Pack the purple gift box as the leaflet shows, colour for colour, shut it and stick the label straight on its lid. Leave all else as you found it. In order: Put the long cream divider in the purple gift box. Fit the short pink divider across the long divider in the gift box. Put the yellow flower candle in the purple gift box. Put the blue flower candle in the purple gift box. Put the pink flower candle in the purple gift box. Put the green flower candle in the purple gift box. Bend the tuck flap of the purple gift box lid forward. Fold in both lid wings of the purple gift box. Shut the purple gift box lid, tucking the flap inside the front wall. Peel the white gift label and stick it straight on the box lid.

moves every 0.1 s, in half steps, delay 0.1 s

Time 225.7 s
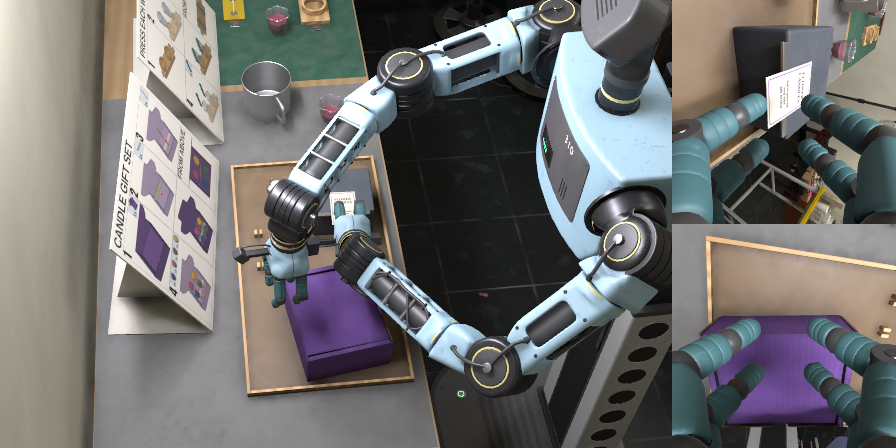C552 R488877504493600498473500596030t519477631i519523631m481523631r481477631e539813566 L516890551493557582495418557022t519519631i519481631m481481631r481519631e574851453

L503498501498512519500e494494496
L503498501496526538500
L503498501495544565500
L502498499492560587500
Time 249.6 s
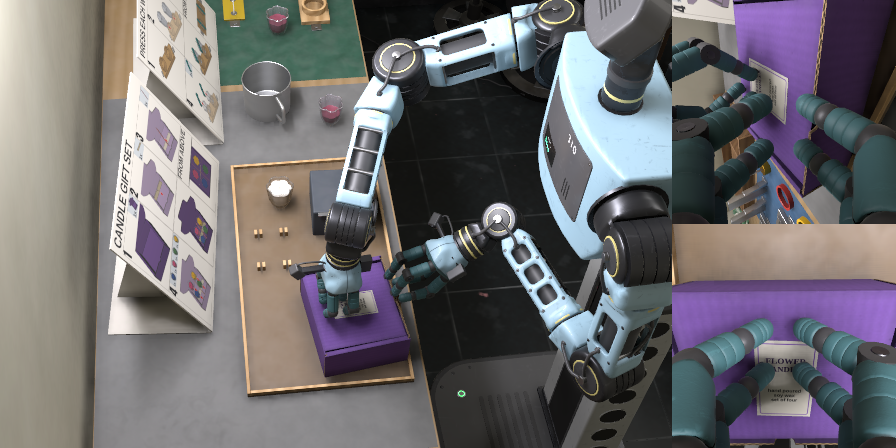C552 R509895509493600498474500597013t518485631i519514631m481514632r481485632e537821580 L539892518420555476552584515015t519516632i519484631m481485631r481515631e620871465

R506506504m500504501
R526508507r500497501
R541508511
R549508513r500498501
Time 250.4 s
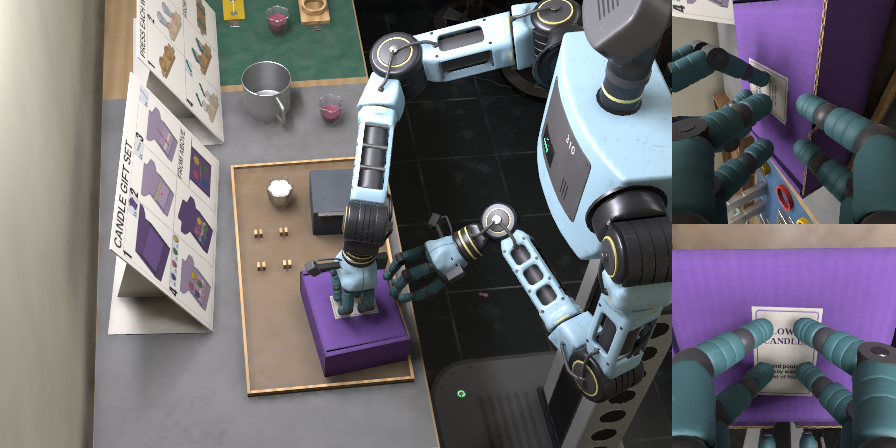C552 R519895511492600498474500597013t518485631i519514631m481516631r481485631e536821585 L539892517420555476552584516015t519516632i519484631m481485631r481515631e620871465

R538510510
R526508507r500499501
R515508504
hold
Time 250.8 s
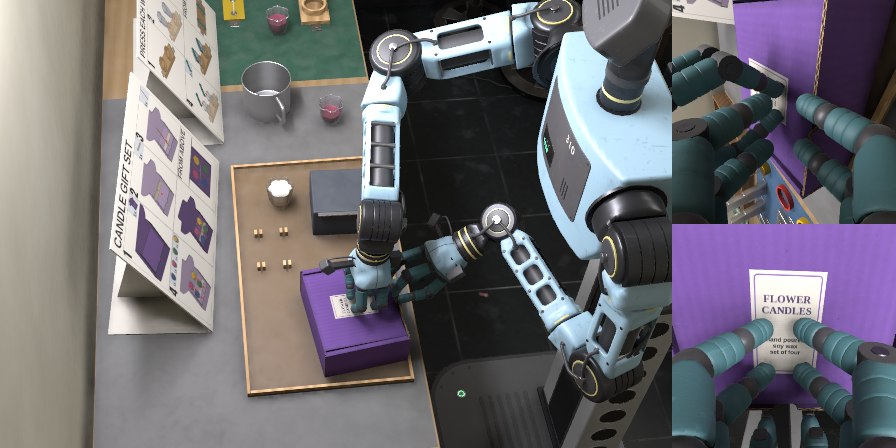C552 R523895512492600498474500597013t518485631i519514631m481514631r481486631e536821587 L539892517420555476552584515015t519516632i519484631m481485631r481515631e620871465

Rm500501501
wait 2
R503500501 L504496494
R500488500t500499500i500502501m500502501r500496501 L506490486500502500500i500499500m500499500r500501500e498496479
R495466503t500487500i500514500m500516500r500483500 L512480465500506500500t500512499i500487500m500487500r500513500
R486442507m500516500r500483500 L517470445500512500500
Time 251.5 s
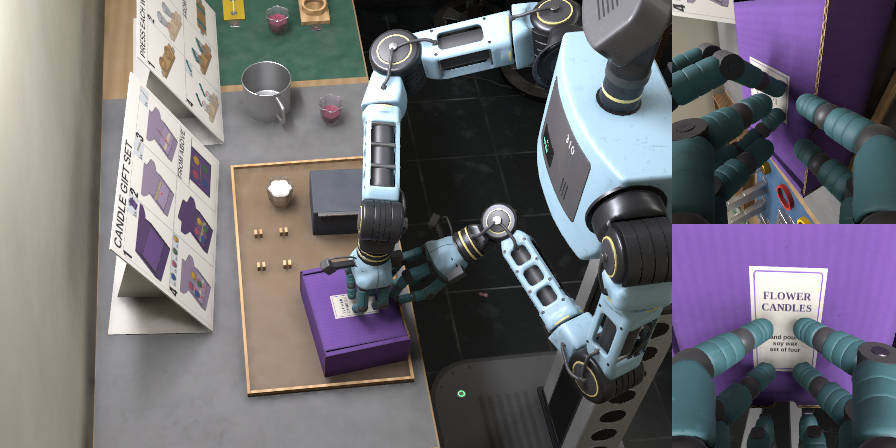C552 R523895512492600498474500597014t518485631i519515631m481515632r481484632e536820587 L539891516420555477553584515016t519516632i519484631m481484631r481516631e621871462

R473430527m500512499r500489499 L519466421500514500500
R456430555m500504499r500497499 L516464403498516501500i500495500
R443434582 L513464393498516501500t500502500
R436440599 L510464394498516501500e520434369
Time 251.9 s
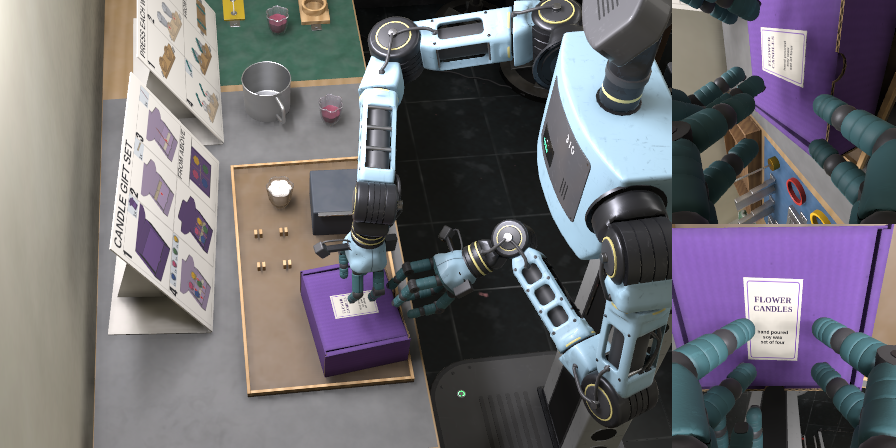C552 R518884518492600498474500597039t518473631i519527631m481528631r481471631e535815595 L541886503418555484554583511039t519527631i519472631m481472631r481528631e625866444

R434444605 L509470411500512500500
R436448601 L507476434500510500500
R447456587 L506486459
R462466564 L504492480
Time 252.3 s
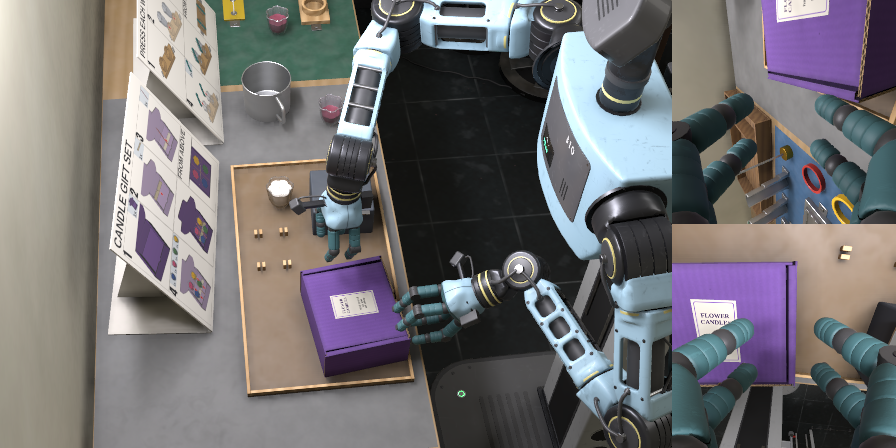C552 R507875534492600497474500597039t518472631i519528631m481528631r481472631e537810608 L542881489417555490555583507040t519528631i519472631m481472631r481528631e627855428

R478478540
hold
hold
hold
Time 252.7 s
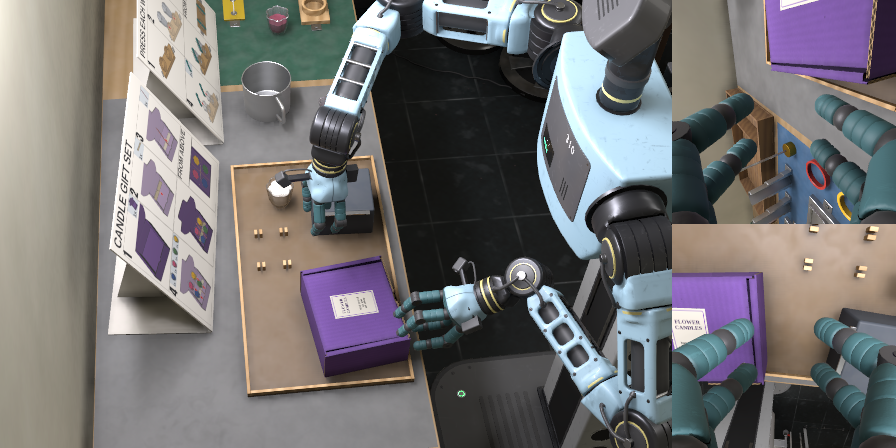C552 R503871541492600498474500597039t518472631i519528631m481528631r481472631e538808612 L543881487417555490555583506040t519528631i519472631m481472631r481528631e628855427

hold
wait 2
L505498502
hold
hold
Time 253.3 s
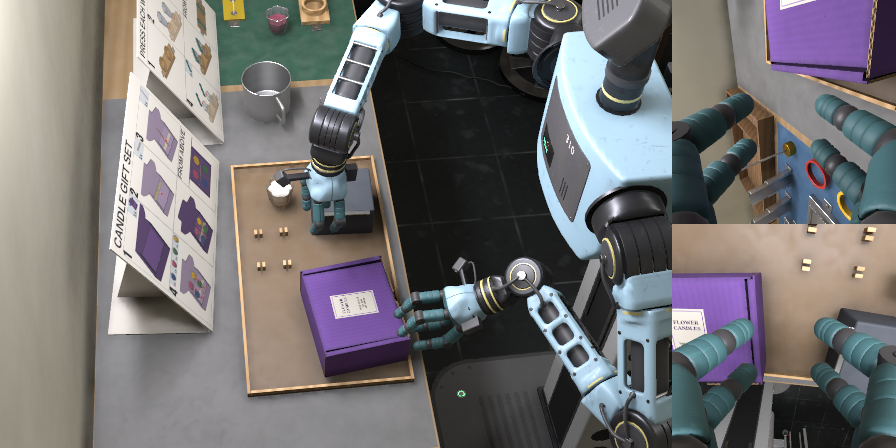C552 R503871541492600498474500597039t518472631i519528631m481528631r481472631e538808612 L543881487417555490555583506040t519528631i519472631m481472631r481528631e628855427

hold
hold
hold
hold
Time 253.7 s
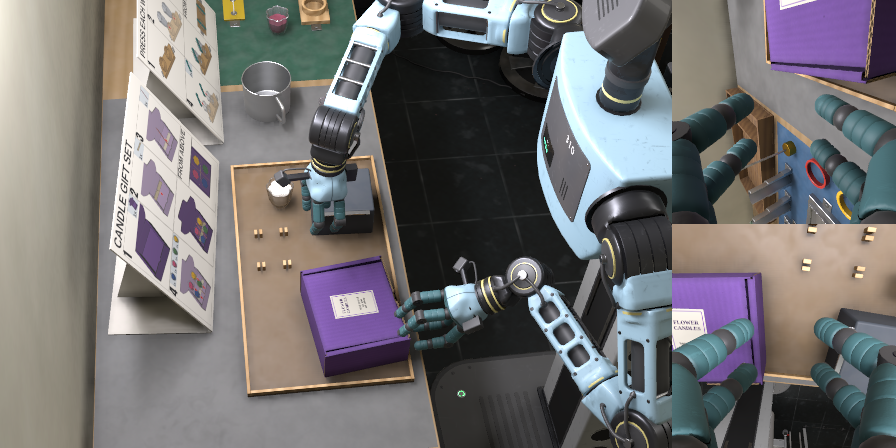C552 R503871541492600498474500597039t518472631i519528631m481528631r481472631e538808612 L543881487417555490555583506040t519528631i519472631m481472631r481528631e628855427

hold
hold
hold
hold
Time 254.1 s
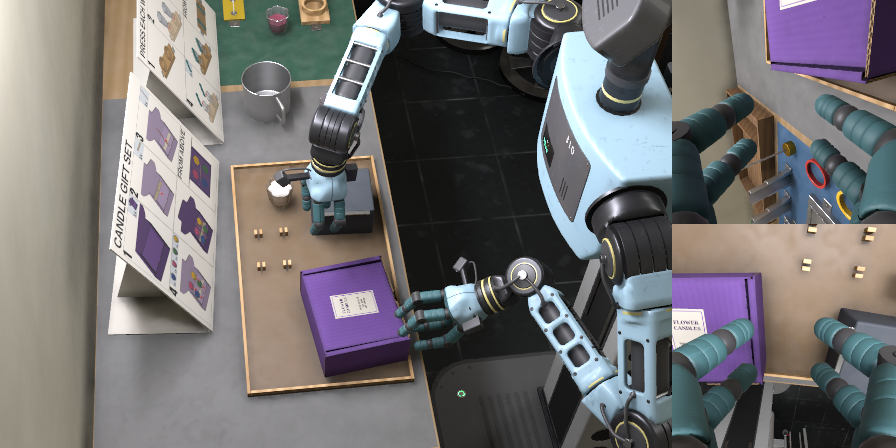C552 R503871541492600498474500597039t518472631i519528631m481528631r481472631e538808612 L543881487417555490555583506040t519528631i519472631m481472631r481528631e628855427

done
